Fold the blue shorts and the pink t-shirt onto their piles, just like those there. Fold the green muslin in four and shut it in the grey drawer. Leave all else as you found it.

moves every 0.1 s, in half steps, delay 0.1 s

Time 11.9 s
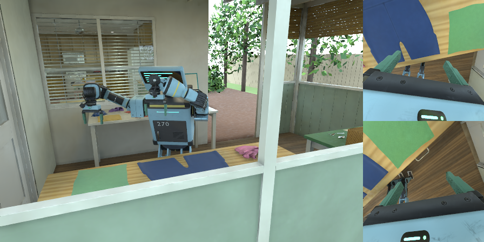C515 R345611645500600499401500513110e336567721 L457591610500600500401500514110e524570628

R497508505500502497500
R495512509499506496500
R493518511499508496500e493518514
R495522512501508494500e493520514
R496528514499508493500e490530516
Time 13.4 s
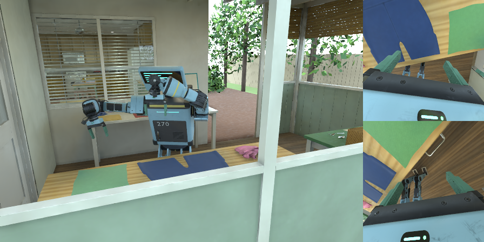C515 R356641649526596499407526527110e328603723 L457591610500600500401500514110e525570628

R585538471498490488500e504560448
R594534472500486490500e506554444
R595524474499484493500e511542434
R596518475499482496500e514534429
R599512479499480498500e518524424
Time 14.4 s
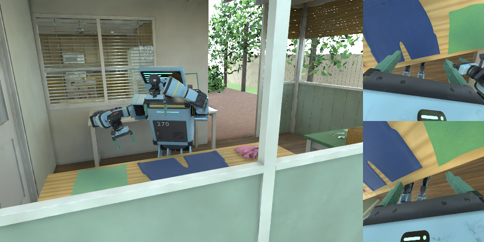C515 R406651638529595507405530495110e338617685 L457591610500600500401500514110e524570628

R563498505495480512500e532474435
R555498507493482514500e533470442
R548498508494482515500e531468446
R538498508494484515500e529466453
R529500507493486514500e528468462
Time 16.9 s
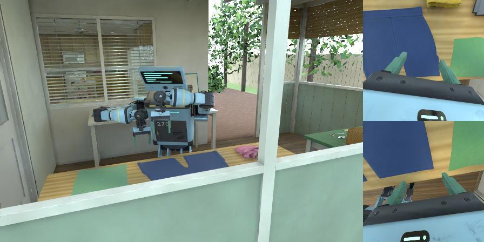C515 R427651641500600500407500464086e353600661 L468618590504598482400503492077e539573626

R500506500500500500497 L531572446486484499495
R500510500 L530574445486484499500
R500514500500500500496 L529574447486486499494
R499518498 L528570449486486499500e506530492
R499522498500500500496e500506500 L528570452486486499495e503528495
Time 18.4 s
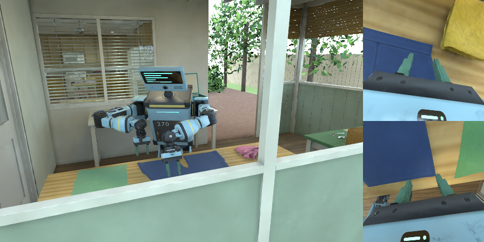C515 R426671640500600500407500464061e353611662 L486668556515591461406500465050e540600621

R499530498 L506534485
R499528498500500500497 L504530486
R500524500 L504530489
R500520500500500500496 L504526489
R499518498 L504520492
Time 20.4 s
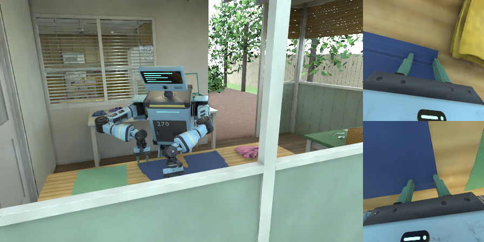C515 R426688640500600500407500464050e354619662 L488687552515591460406500465050e535611621

R503504500500500500495 L501504502500498500495
R504504502500500500490 L504504502500498500490
R504504502 L507504502
R504504502500500500494 L506504501500500500494
R505504503 L506504501
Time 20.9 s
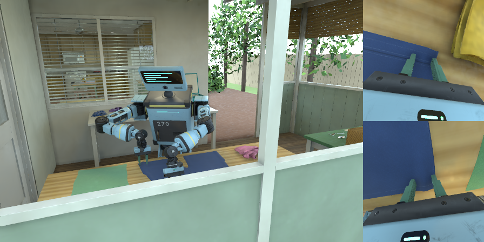C515 R427688640500600500407500464034e355619662 L488687552515591460407500464035e536611621

R505504503500500500495 L507504502500500500495
R505504503 L507504502
R504504502500500500495 L507504502502500499494
R505504503 L507504502
R505504503501500502494 L507504502500500500495
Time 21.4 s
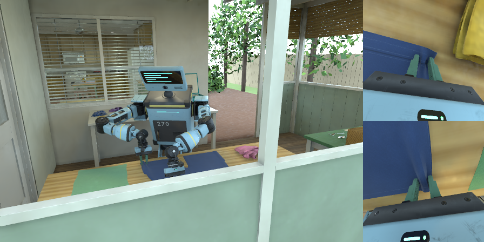C515 R428688640500600499407500464024e355619661 L490687553515591460406500465024e538611621

R505504503 L507504502
R504504502502500499495 L508504501500500500494
R504504502 L508504501
R504504502500500500493 L507506499502500499493
R507504505500500500493 L508506501502500499493
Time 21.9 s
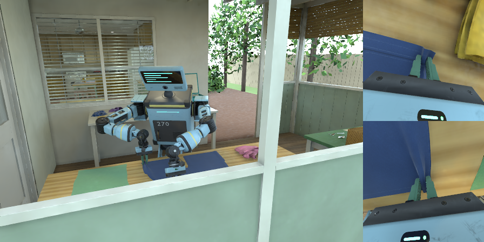C515 R429688641500600500406500465012e356620661 L491686553515591460406500465009e539610621

R507504505501500502494 L510506502500500500495e507494499
R505504503501500502494
R501504502500500500495
hold
hold
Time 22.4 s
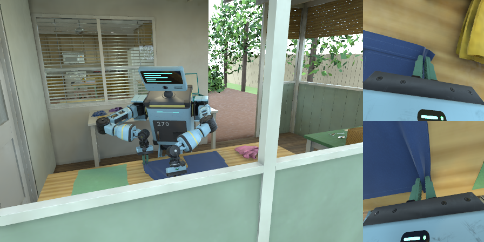C515 R430688641500600499406500465011e357620660 L492686554514591460406499465007e540609621

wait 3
R504492502 L507500499500498500500
R505480503501498502500 L508492501
R508466504500496503500 L510484500500498503500
R511458504500496503500 L508478501500496503500
R512454505500496503500 L510474502498496504500
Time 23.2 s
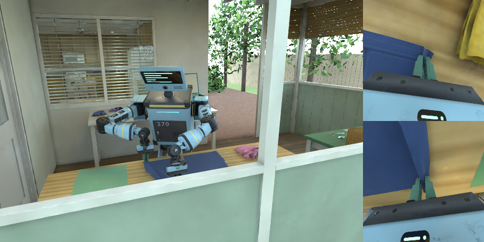C515 R432682642499600499407499463011e358617658 L494684554514591460407498463006e543607621

R514452507500496503500 L510472502498496504500
R515452506500496503500e516468482 L511474504498496504500
R515456506500496503500 L511476504498496504500
R518458506500496503500 L513476503498496504500
R522456508500496503500 L514476504500496503500
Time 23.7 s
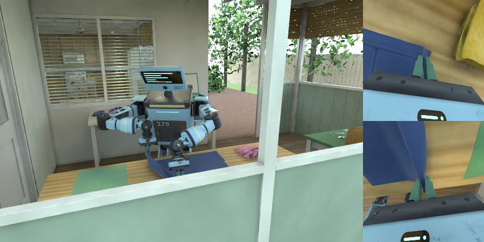C515 R436669644497600498409496460011e362610654 L496677555512590459409494460006e550603622

R527456511500494503500 L518476506500494503500
R531456513500494503500 L518476506498494504500e521478503
R536456512500496503500 L518474506495494504500
R537456514500496503500 L519476508497494503500
R537456514498494501500 L521476506498494504500
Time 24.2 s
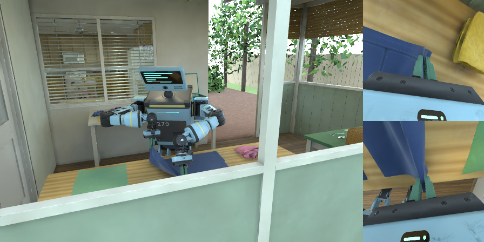C515 R445657647494600498411494455011e372603647 L501670557511590458411490455006e556598623

R534460513498494501500 L518478506498496504500
R533464512498496501500 L518480506498496504500
R530470512500496503500 L515482506500496503500
R523474509 L511486504500496503500
R518480506500498500500 L510490502498496501500
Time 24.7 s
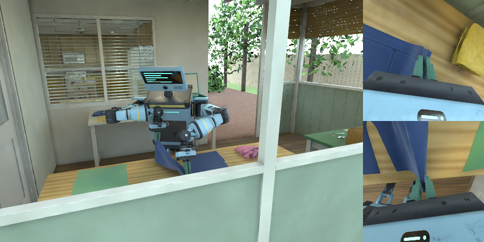C515 R454647650492600496413491451011e383597642 L505664558510590457413487452006e562596625

R511490504500498500500
hold
L500500500
hold
hold
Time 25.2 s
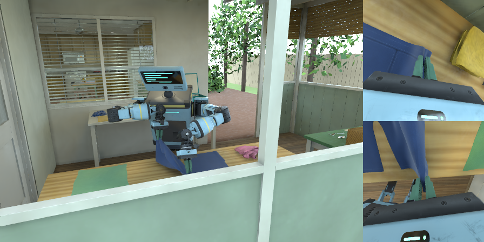C515 R456645651492600496413491451011e384596642 L507663559510590457414486451006e563595625

hold
hold
hold
hold
hold
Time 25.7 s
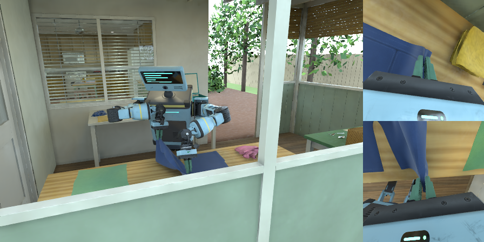C515 R456645651492600496413491451011e384596642 L507663559510590457414486451006e563595625

hold
hold
hold
hold
hold
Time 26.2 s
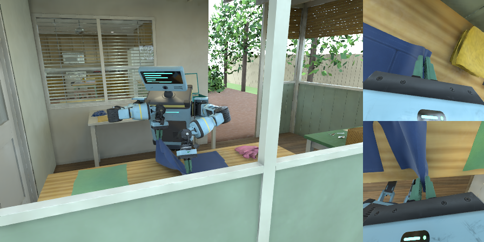C515 R456645651492600496413491451011e384596642 L507663559510590457414486451006e563595625

hold
L499500498
R499500496 L499500496 B499500500
R498500491 L498500491 B497500501
R497500490 L495500488 B494500502
R495498488 L493498485500502500500 B492499503
R496498483498502501500 L492498481 B490499503
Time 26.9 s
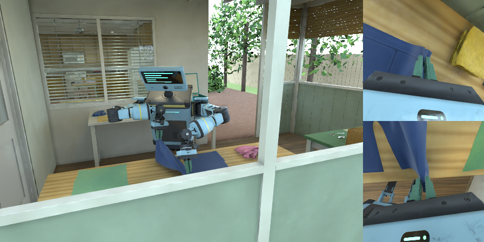C515 R456645651492600496414492450011e384596644 L507663558510590457414486451006e562596627

R495500478e494494502 L490500475 B489499503
R495500475500502500500e493494504 L490502472500502500500 B487499504
R494500474 L490500469 B486499505
R494500474500502500500 L487498469498502501500 B485499505
R494500474 L487498469 B485498504
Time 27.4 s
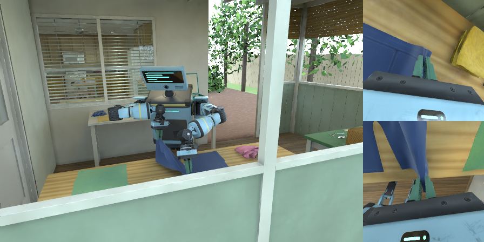C515 R456645651492600496414491450011e384596651 L507663558510590458414486451006e557598634

R493500472500502500500 L486500467499502498500 B485498505
R492500471 L486500467499502498500 B485499505
R493500469500502500500 L489500468 B485499505
R496500473 L492500471498502501500 B486499504
R495500478500502500500 L488500473 B487499504
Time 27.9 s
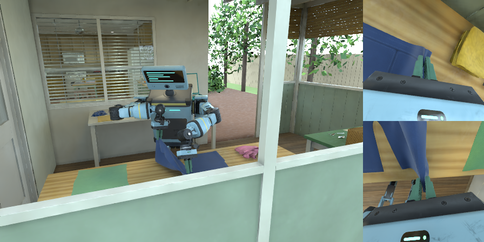C515 R456645651492600496414491450011e384596658 L507663559510590457414486451006e549601642

R495500478 L488500473500502500500 B489499504
R495500481 L492500478 B491499503
R497500484 L495500481 B492499502
R498500488 L495500488 B494499502
R498498494500502500500 L498500494 B496500501
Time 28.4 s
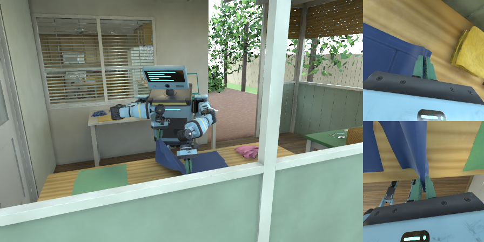C515 R456645651492600496414491450011e384597662 L507663559510590457414486451006e543603647

L499500496
hold
hold
R500500500
hold
hold
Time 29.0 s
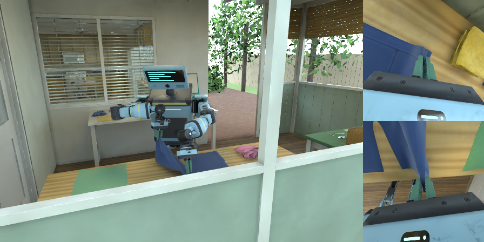C515 R456645651492600496413491451011e384597662 L507663559510590457414486451006e542603647

hold
L500500500
hold
B500501500
B499503498
B497506497
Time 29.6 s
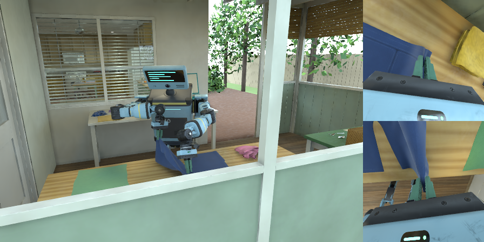C515 R456645651492600496413491451011e384597663 L507663559510590457414486451006e543603647

B496510495
B495514494
B494517492
B492519490
B491522489
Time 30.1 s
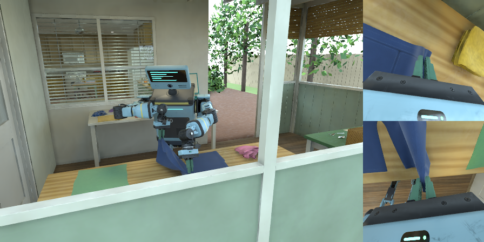C515 R461645653492600496412492453011e390597668 L509663560509590457413486453006e548603648

B490525488
B490528487
B489530485
B488532484
B487534484
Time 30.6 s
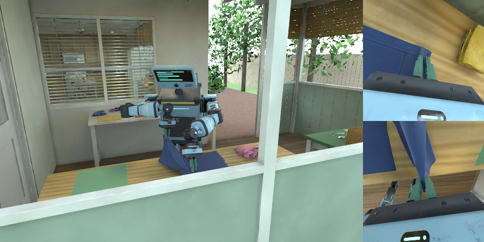C515 R471645659492600497410491458011e402597677 L515663563507590457411486457006e559603648

B486536483
B486537482
B486537482
B485538482
B485539481
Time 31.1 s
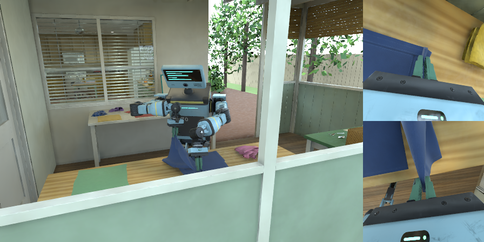C515 R486645665492600497407491464011e418597688 L523663567504590456408486463006e573603649

B485539481
B485539481
B486537482
B487537482
B487535483
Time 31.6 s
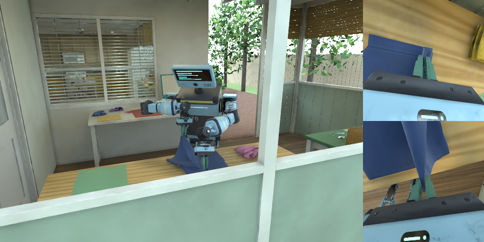C515 R502645671492600498405491470011e436597698 L532663570501590456406486470006e587603648

B487534483
B487533484
B488531485
B489528487
B490525488
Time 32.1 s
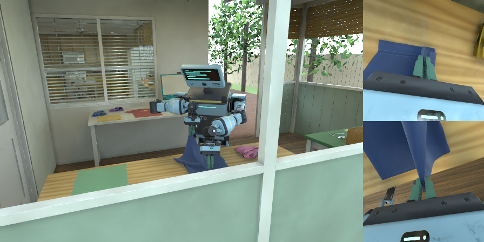C515 R516644674491600498403491476011e451597706 L539663572498590456404486476006e599603647

B491523489
B492520490
B493517491
B495514493
B496511495
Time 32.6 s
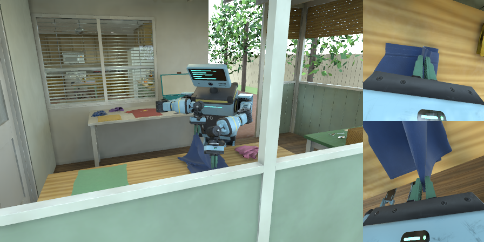C515 R524645676491600499402491480011e460597710 L544663573496590456403486480006e606603646

B497508497
B498504498
hold
hold
hold
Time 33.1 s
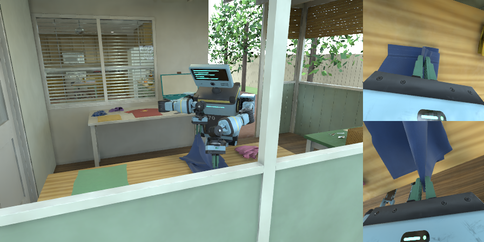C515 R527645677491600499402491481011e462597711 L545663573496590456403486481006e607603645

hold
hold
hold
hold
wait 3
R507506502500498503500 L503502500500498503500
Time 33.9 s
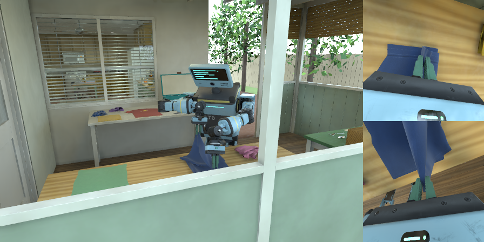C515 R526645677491600499402491481011e462597711 L545663573496590456403486481006e607603645

R514514504498494507500 L507506502498496504500
R519518505496492508500 L510508502498494507500
R524520507496492508500 L511508504498492507500
R526524507496490511500 L511510504498490510500
R529528507497490513500 L513512503498490510500
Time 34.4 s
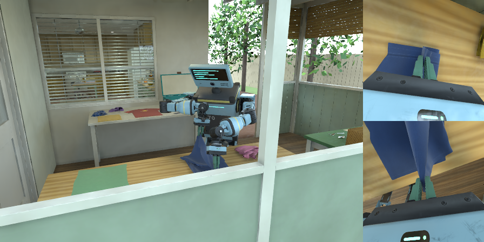C515 R531649678485599496404484475011e468598706 L547665574494589455405481475006e613604644

R530530509497490513500 L514512501498490510500
R530530509495490512500 L515512503496490511500
R529530507495490512500e543488477 L514514504496492511500
R528530508496492511500e548476479 L513514503498494510500
R526528507498496510500e544486482 L513514503496494508500
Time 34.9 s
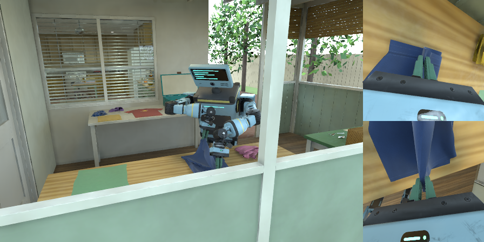C515 R539658680473596490410471468011e480596699 L551669575489587451410471468006e622605643

R522528505498496510500 L510512502496496508500
R519530505498498510500 L510516502496498508500
R519532505496500508500 L508516501496500508500
R519534505496500508500 L508518501496500508500
R518534503496500508500 L507518502498500510500
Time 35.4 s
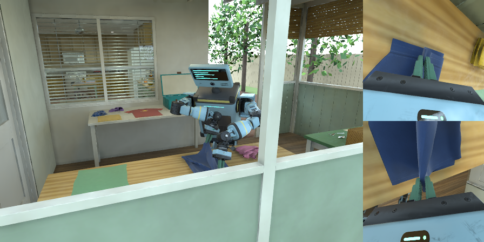C515 R545666681465593487414462467011e491599695 L554673576484584448413463467006e628608642

R518536503496500508500 L510520502498500510500
R517536504496500508500 L507518502496500508500
R517536504496500508500 L508520501496500508500
R515532503498500507500 L507518502496500508500e516506500
R513530503498498507500 L507516502496500508500
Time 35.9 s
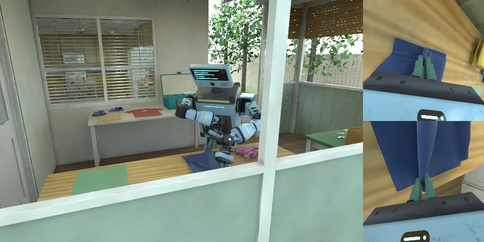C515 R550676682457589484417454468011e501605693 L556678576477581446417455468006e633611643

R511526501497498505500 L504514502498500507500
R510522502 L503514500498500504500
R507516502500500503500 L503510500498500504500
R503508500 L503506500
hold
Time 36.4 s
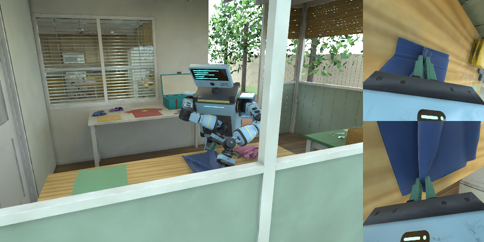C515 R552682683453587482419450469011e506609693 L557682577473579445419450469006e636613643

hold
hold
hold
R505502503502500496500 L500500500500500497500
R511502507502500493500 L503500500501500494500
R512500508504500489500 L503500500502500493500
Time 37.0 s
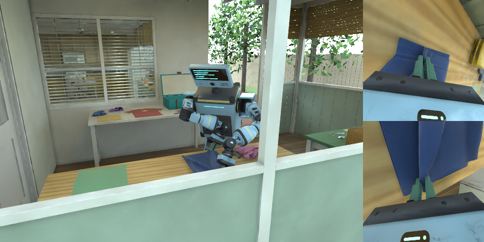C515 R554683683456588483418452468011e505609693 L557682577474579445418452469006e635613643

R512500508505500488500 L503502500502498493500
R510502510505500488500 L503502500502498493500
R509502508504500486510e484502503 L503502500504500492510
R507502505505500488500e481498502 L503500500505500491507
R501500502504500489511 L503500500504500489518
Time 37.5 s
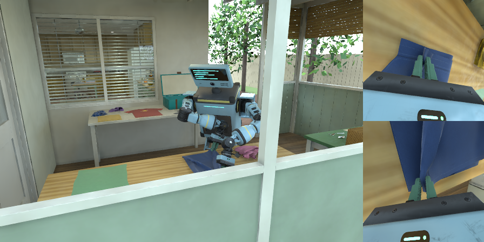C515 R556683685466593487413464466021e501610693 L558682577481583447415459467013e632612643

R500500500504500489500 L501500502503500487500
R500500500505500488512 L498500501504500486517
R499500498505500488500 L499498498507500486500
R499500498504500489512 L499498498505500488513
R497500500504500489500 L500496500505500488500
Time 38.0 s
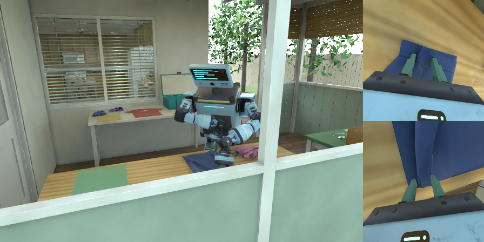C515 R556683685477597491410475465048e494611695 L558682577491587451411471465052e626611643

R497498500504502489512 L500498503505500488513
R498498501504500492500 L500498500502500490500
R500500500503500495500 L500498500502500493500
R506500501502500496500 L504498499
R508498501502500496500 L507500502500500497500
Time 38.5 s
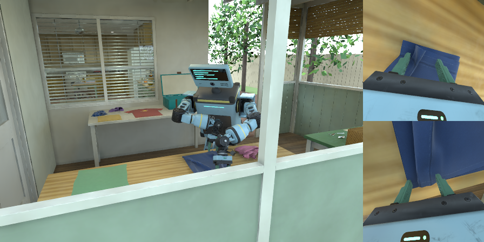C515 R556683685484599494408483465060e490612696 L558681577498589454409479465065e622610643

R514498504502500496500 L514500507
R516500507502500496500 L519498508e517486496
R523500509 L525500508502500499500e524488498
R529500510500500497500 L526498510
R529500510500500497500 L530502512
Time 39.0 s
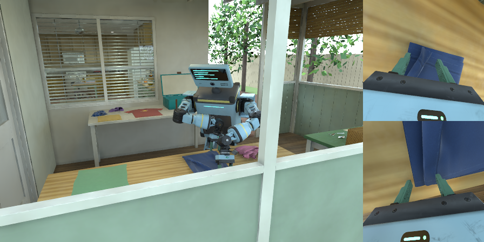C515 R561683687487599495408486464060e493613695 L564681579499589455408481465065e627608642

R529498510500500497500 L530500512
R527498511500500497500 L530500512
R526500510500500497500 L530498512
R525500508502500496500 L530500512500500497500
R521498506 L527500511
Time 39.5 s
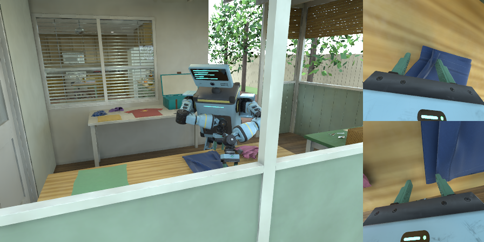C515 R569682690490599496407489464060e499615694 L572681582500589454408482465065e637607643

R515498506 L523498509
R511498504502500496500 L519496508502500499500
R506492501 L515492509
R502484496502500496500 L512486508502500496500
R502474493502500496500 L510476510e504478499
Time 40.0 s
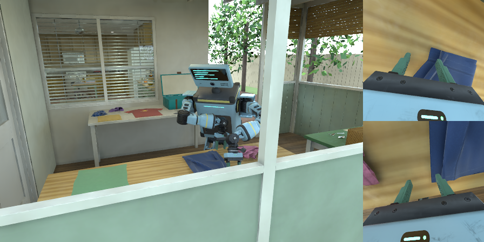C515 R572680690493600497407493464060e499615694 L577679585501589455408484465065e642605643

R502466493502500496500 L510468515502500496500
R502458493501500494500 L510460515502500493500
R504456492502500493500e489474499 L507458515502500493500
R502456490 L504460515503500495500
R501460492502500496500 L504462515502498496500
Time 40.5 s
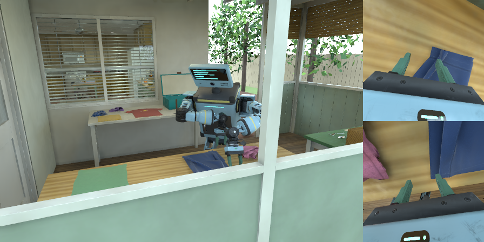C515 R572669688498600499407498464060e497609694 L580669589506590457407489465065e645598644

R502468493 L505468512502500496500
R502476496502500499500 L504476507
R500486497 L501488504502500499500
L501496502
R500500500
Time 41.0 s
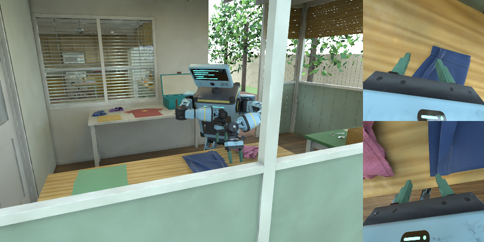C515 R573663687500600500407500464060e496607694 L580663591508590458407491464065e646596644

hold
R500500500500500500503 L500500500500500500503
R497502497500506500500 L497502500502506499500
R496502495500512500504 L493502501502512496504
R495502494500514500500 L490502500502516496500
R492502494500516500500 L490502500505518496500
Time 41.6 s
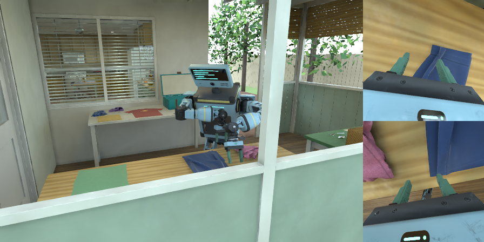C515 R572664686500600500404500471065e496608694 L579664591506591458404494472070e645596644

R491504492500518500500 L490504500505520496500e494494499
R490504490500520500505 L488504502503522495504
R490502488500522500500 L487502503505524493500
R490502488500522500500 L487502503508528494500
R488504489500524500500 L486502501508530494500
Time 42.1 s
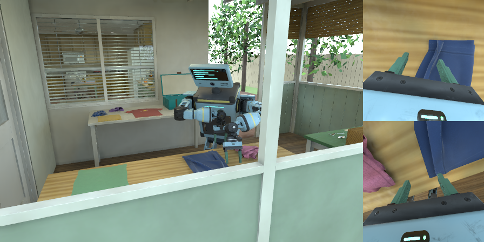C515 R569664683500600500400500490070e494608695 L576664591502593462400500494074e643595644

R488504489500526500504 L486504501505530493504
R489504486500528500500 L486504501505530493500
R489504486500528500503 L484504503506532492500
R486504486500530500500 L484504503506534492500
R486504486500530500500 L484504503506534492504
